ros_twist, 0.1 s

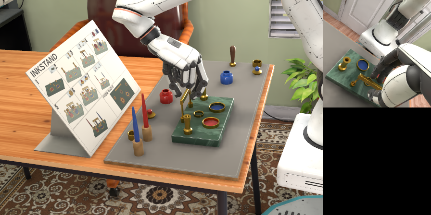R 487 72 858, -3 0 -100, -99 -13 3, 27, tips 21 42 176, 33 90 178, 9 91 178, -14 58 84, -31 57 76. Camera -6 1199 1513, 40 -77 -50, -91 -41 -8

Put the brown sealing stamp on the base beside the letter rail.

twist: {linear: {x: 0.000, y: 0.000, z: 0.000}, angular: {x: 0.00, y: 0.00, z: 0.00}}
gripper: {position: 0.032}
thumb: {thumb_x: 0.000, thumb_y: 0.000, thumb_z: 0.000}
index: {index_x: 0.000, index_y: 0.000, index_z: 0.000}
middle: {middle_x: 0.000, middle_y: 0.000, middle_z: 0.000}
ring: {ring_x: 0.000, ring_y: 0.000, ring_z: 0.010}
little: {little_x: 0.000, little_y: 0.000, little_z: 0.000}
